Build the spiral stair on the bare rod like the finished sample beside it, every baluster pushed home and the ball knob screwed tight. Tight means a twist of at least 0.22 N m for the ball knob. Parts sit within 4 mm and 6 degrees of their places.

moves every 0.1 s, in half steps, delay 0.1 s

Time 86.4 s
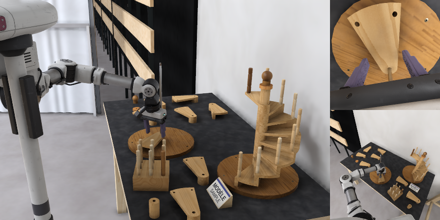C521 R488665610508599513415500553072e394592609

R476436387492500505500
R474440384492500505500e500476500
R474442381492500505500
R474442381492500505500
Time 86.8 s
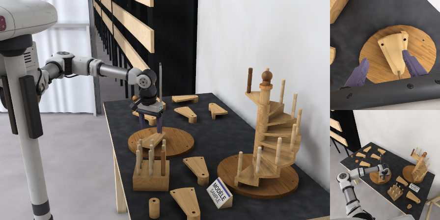C521 R483653588505599509415500553072e394586609

R474440381492500505500
R476442383492500505500
R474446384492500505500
R478472402492500505500
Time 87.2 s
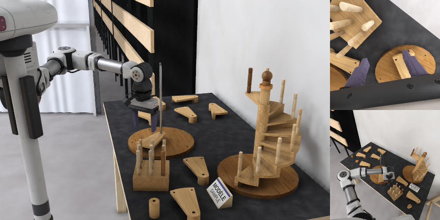C521 R478641565503600504415500553072e400580608

R485512436
R495532470
R498524489
hold
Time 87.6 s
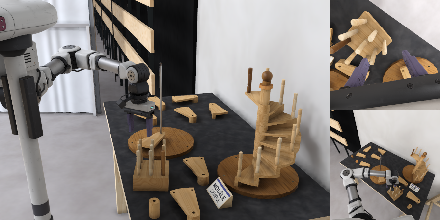C521 R476642553501600501415500553072e403581607

hold
hold
R502528499500500500462
R501556502
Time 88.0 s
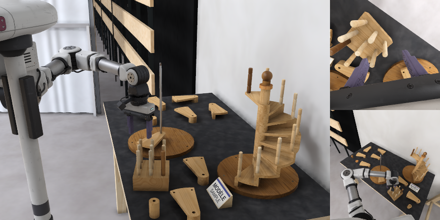C521 R475643553501600501415500553072e403582607

R501568502
R501558502
R500534500
R500512500
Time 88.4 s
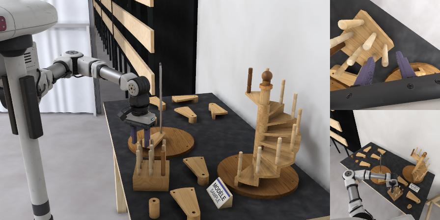C521 R476655553500600501415500553034e404588607

hold
hold
R500500500
hold
hold
R500500500500500500466
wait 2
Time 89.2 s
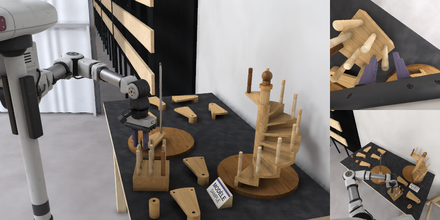C521 R476656554501600501415500553032e404588607

hold
hold
hold
R500480500e498498501
R500442500
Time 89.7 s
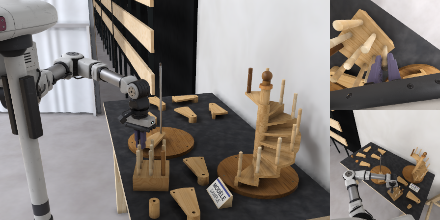C521 R476656554501600501415500553012e404588607

R499402503500498500500
R499376506
R498378527498484501500
R496398564498464501500
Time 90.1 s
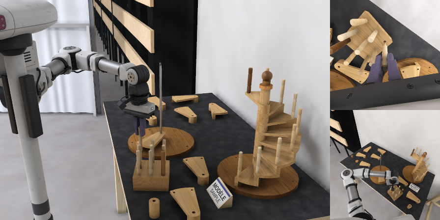C521 R475636554501600501414500552012e401577607

R492434602498442501500
R489470628501428502500
R488498638501422502500
R490508641501420502500
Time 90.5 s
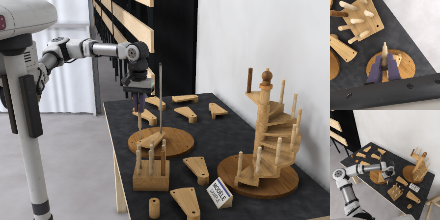C521 R474624575500600500401500513012e389572608

R491530629502428499500
R492562607502440499500
R494586573502460499500
R497588537502480499500
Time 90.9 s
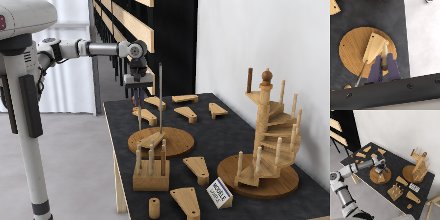C521 R472632599500600500406500467012e382577609

R499566510502494499500
R499532498
hold
hold
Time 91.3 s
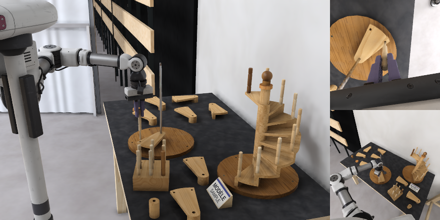C521 R472643601500600501407501462012e382581609

R502500499
R502502499
R500506500
R498512501501500502500e503512501
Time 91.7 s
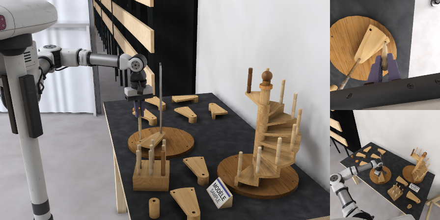C521 R472643601501600501407501462012e382581609

R498518501
R500526500
R500536500
R500546500
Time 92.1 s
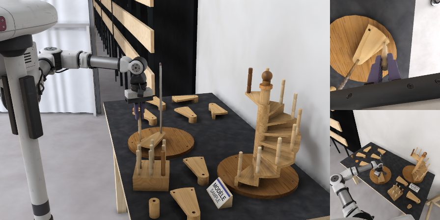C521 R472647601500600501407500462012e382584609

R500542500
R502534499
R502524499
R500520500
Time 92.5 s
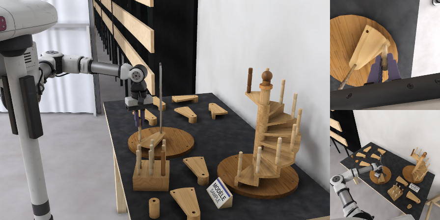C521 R472655601500600501407500462012e383588610

hold
hold
R500504500500500500540
R500504500500500500540
R500504500500500500540
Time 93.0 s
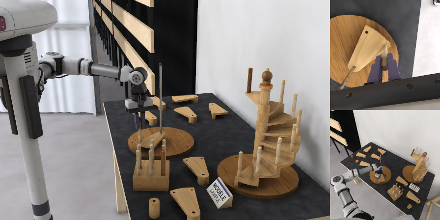C521 R472656601500600501407500462012e383588610

R500504500500500500540
R500504500500500500540
R500500500500500500540
R500498500500500500532
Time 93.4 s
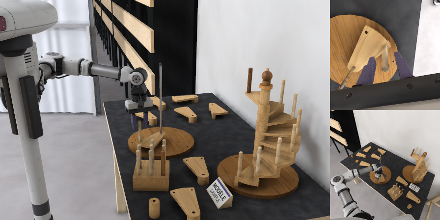C521 R472657601500600501407500462052e383588610

hold
hold
hold
hold
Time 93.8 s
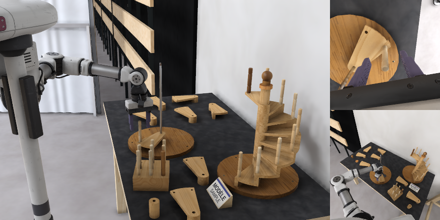C521 R472657601500600501407500462073e383588610

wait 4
R500498500
R500492500
R500464500
R505436497500496500500
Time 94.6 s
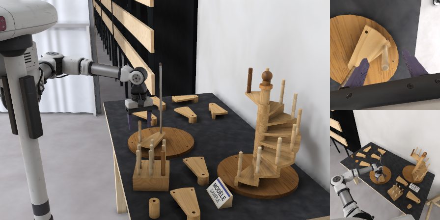C521 R472654601500600501407500462073e382587610

R532430480501474502500
R565448457501450502500
R592482437504428502500
R603508430504418502500
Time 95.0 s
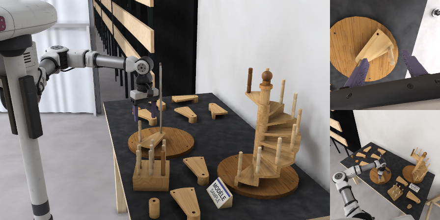C521 R483644594499600502423500437073e395581608

R608520427502414503500
R608520427502414503500
R602522421502412503500
R594522417502412503500
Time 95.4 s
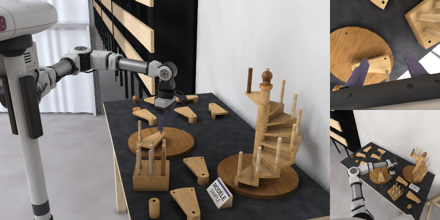C521 R504648579495600501472500404073e420582601

R581522408502410503500
R569522404501410502500
R553522397499410503500
R541520393499410503500
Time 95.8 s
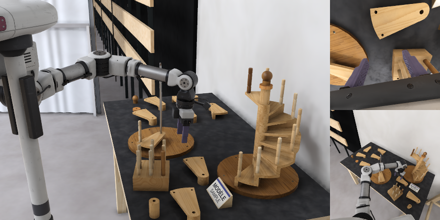C521 R518652560493600497533500405073e438585591

R528520383498412504500
R515522377497412502500e541520467
R501522371497412502500
R491520371497412502500
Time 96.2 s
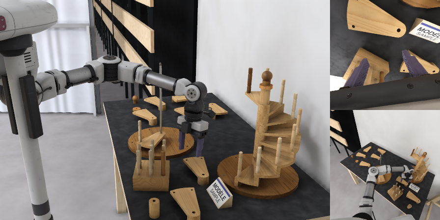C521 R522656536494599491581500441073e447588584

R486520369496412500500
R483522369496412500500
R484524370496414500500
R486530381496422500500
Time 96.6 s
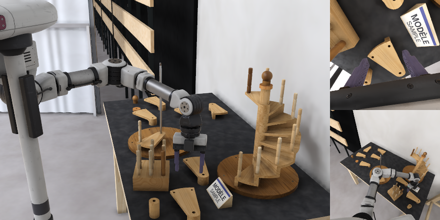C521 R519661510501599486600499497073e453589577

R491544418496446500500
R495552458497470499500
R500540488
hold
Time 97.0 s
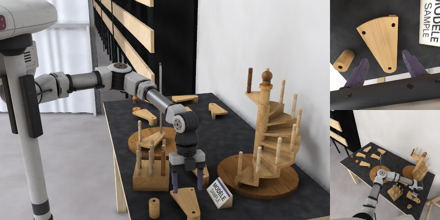C521 R518670498504599485597499523073e456592572

hold
hold
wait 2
R499500503
hold
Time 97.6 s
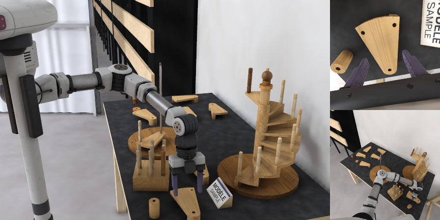C521 R518670499505599485597499523073e456593572

hold
hold
R504520481
R510540463
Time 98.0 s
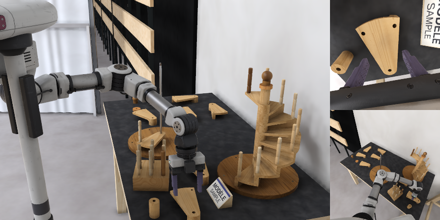C521 R518671498505599485597499523073e457593572

R508552464
R506546480
R503528493
R499512498
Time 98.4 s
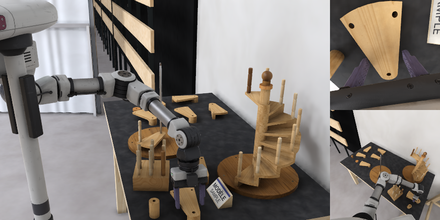C521 R520680493504599485597499523073e460598567

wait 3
R500500500500500500460
R500500500500500500460
R500500500500500500460
hold
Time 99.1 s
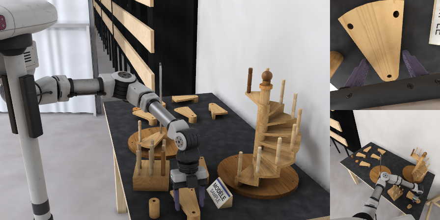C521 R520680493505599485597499523073e460598567

hold
R500500500500500500460
R500500500500500500490
R502500499500500500490
R501480502500502500490
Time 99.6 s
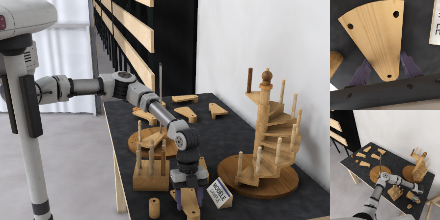C521 R520680493505599485597499523061e460598567

R499446506500504500500
R494414525500522500500
R487400554500548500500
R480400581500570500500
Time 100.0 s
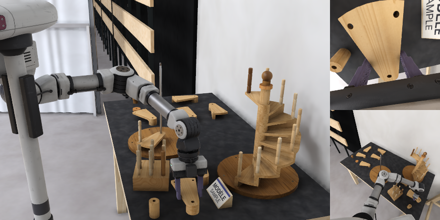C521 R518666498502599485600499508061e457591572

R477404595500582500500
R477408598501586502500e457468548
R475408599501588502500
R476408600501588502500
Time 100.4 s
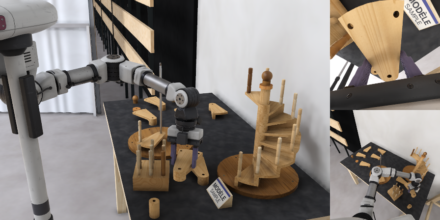C521 R513647517494599487588499452061e448584582

R477408602501588502500
R478408599501586502500
R479408601500586500500
R477408602500588500500
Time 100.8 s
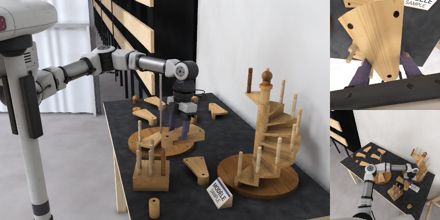C521 R509629537487599493546500411061e440576588

R477410602501588502500e459440517
R479410601501586502500e458438512
R482408602501586502500
R480410603500586500500e455450512
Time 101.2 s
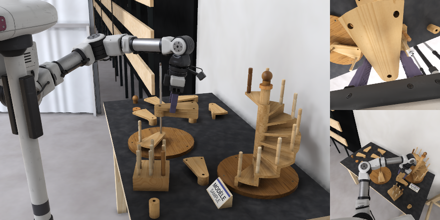C521 R504611557485599502487500401060e431565592

R481410604500588500500e452444509
R479414605500588500500e452454509
R479416605501588502500
R481424612501588502500
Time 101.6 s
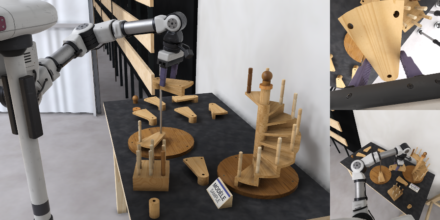C521 R500593578489599510433500426060e422557594

R482428613500588500500
R480438617500588500500
R478444618502586499500
R481464604502574499500
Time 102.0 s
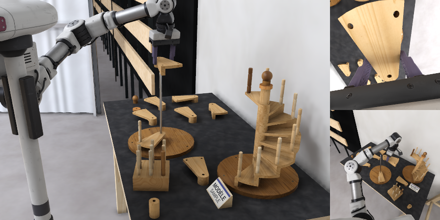C521 R496580601497599515403500477060e413554597

R486492575502554499500
R493512542501532502500
R499514517
R500508504
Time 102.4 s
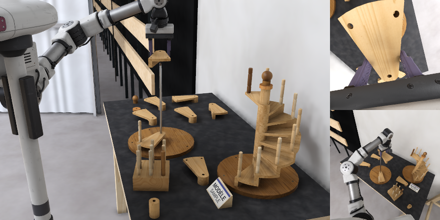C521 R494580611501599516400500503060e410556599

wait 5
R499498498
hold
R499498498
hold
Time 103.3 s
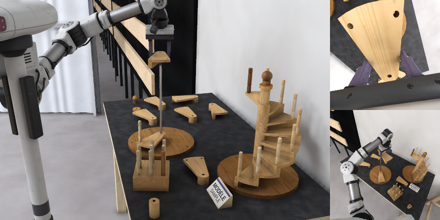C521 R494581611501599516400500503060e410556599

hold
R499506498
R499514498
R500522500
R502526499
